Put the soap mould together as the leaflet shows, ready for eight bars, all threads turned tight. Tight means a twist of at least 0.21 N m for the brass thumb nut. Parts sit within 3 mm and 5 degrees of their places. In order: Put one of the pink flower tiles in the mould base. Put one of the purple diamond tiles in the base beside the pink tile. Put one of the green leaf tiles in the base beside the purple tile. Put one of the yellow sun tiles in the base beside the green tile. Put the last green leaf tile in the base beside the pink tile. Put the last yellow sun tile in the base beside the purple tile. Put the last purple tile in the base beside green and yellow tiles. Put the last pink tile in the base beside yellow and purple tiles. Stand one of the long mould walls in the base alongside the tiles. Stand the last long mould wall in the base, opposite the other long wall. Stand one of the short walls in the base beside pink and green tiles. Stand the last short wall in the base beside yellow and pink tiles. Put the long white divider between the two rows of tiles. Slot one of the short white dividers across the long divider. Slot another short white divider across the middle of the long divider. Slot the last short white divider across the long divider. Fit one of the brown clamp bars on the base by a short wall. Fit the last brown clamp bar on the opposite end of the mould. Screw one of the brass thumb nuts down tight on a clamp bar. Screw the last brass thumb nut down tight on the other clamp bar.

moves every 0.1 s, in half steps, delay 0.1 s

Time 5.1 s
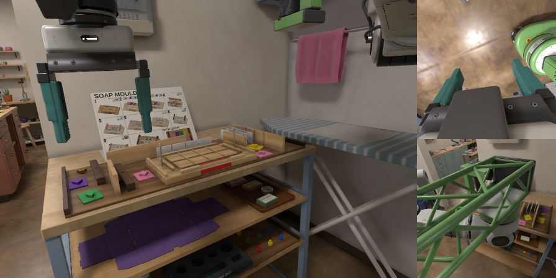C515 R467517329500600500594500534094e546471307

hold
B502505502
B506516508
B512530516
B516542522
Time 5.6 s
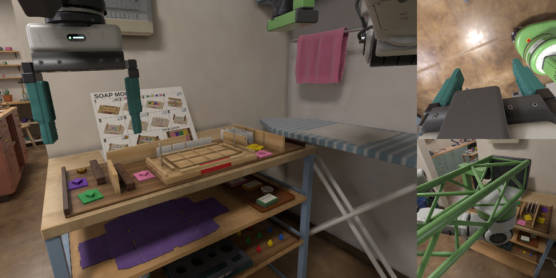C515 R459517325500600500593500536094e538471305

B518547524
B518547524
B516541522
B512530516
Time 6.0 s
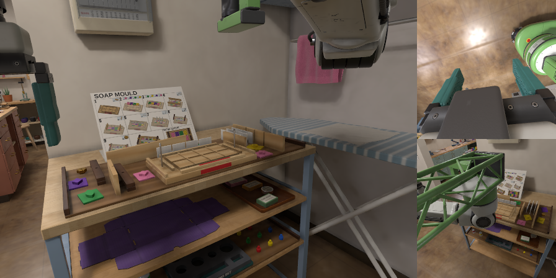C515 R436518314500600500591500542094e517471299

B506516508
hold
hold
hold
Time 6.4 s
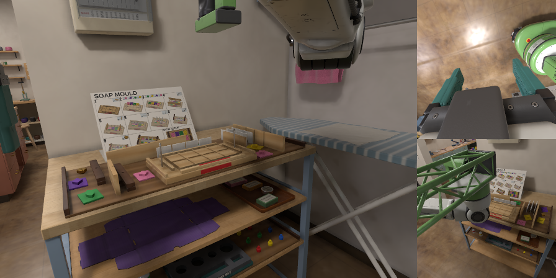C515 R432517311500600500590500544094e513471298

hold
hold
hold
R500506500e500506500
R500520500e500522500
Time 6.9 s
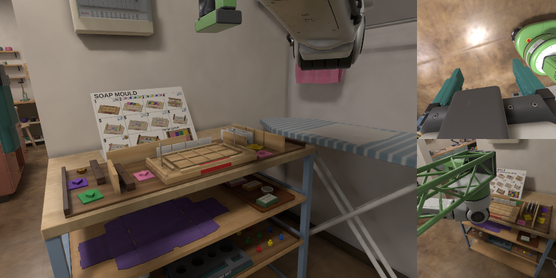C515 R432518311500600500590500544094e513471298

R500538500e500538500
R500548500e500548500
R500552500e500550500
R500548500e500548500
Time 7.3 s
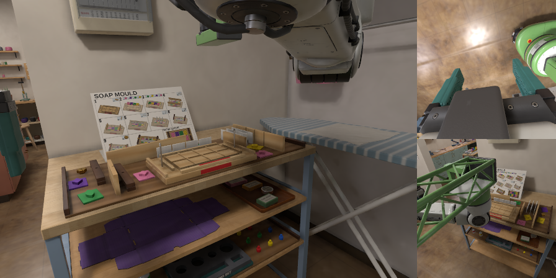C515 R432527311500600500590500544094e513480298

R500536500e501540502
R502518499e498524501
Re500508500
hold
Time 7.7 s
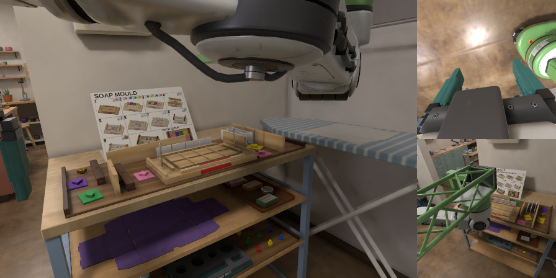C515 R432532311500600500590500544094e513486298

hold
hold
R501506517500506500500
R504512538500512500500
R508516569500522500500
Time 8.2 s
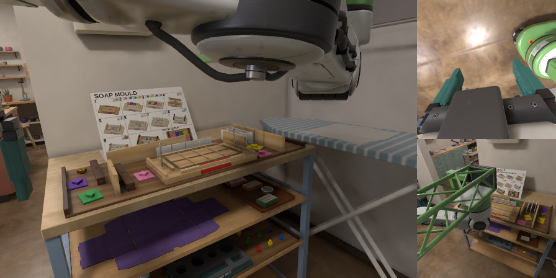C515 R433533313500600500591500541094e513487298

R510516594500530500500e485508507
R511520616500538500500e479508512
R513520615500538500500e471508518
R510514575500526500500e477520513
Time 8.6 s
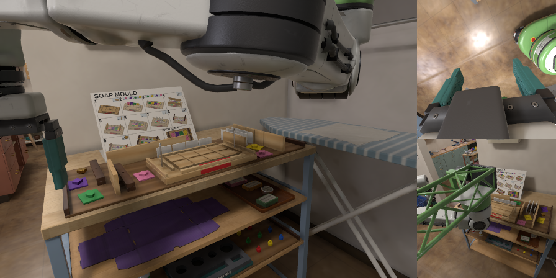C515 R435537333500600500598500520094e509488300

R504504529e485530507
R501500502502500499460e492536502
R503506531502510499460e485536507
R508514580500526500460e468524521
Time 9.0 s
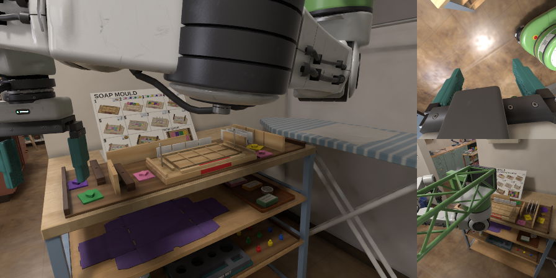C515 R435538340500600500599500512094e506495301

R512524618500538500460e454520534
R515526628500542500463e450516540
R516526625500542500500e448512546
R516526625500542500500e444514555
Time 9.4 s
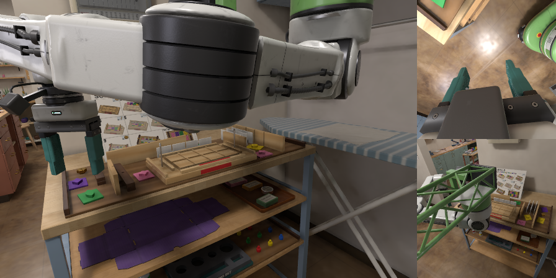C515 R438543364500600500599500485061e496498309

R514524626500542500500e441514563
R515528628500542500500e441512569
R515528628502542499500e442510575
R514528626502540499500
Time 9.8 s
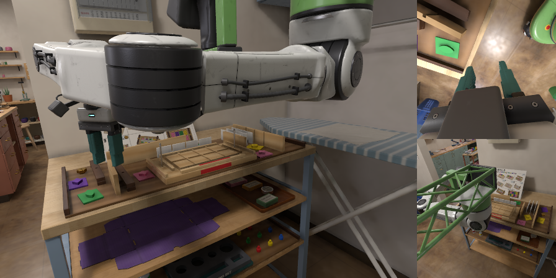C515 R441549390500600499590500455047e483501324

R514528626500540500500
R514530626500542500500e453534594
R514528621500540500500e460554600
R513528615503538501500e468554598
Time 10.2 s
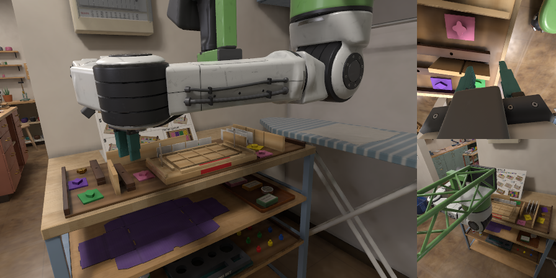C515 R444555417501600500572499431047e473508344

R512524593501530502500e478536581
R507514563501520502500
R503508531500512500500
R501504513
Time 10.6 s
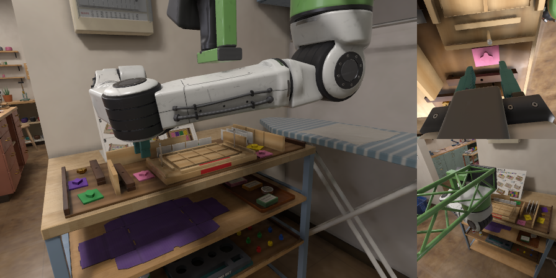C515 R446559434500600500558500418047e470512356

hold
hold
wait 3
R499498498
hold
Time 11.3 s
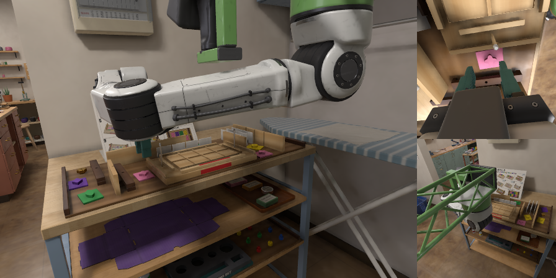C515 R446560435500600500557500418047e470512357

hold
R499502498
R500520496
R499540494
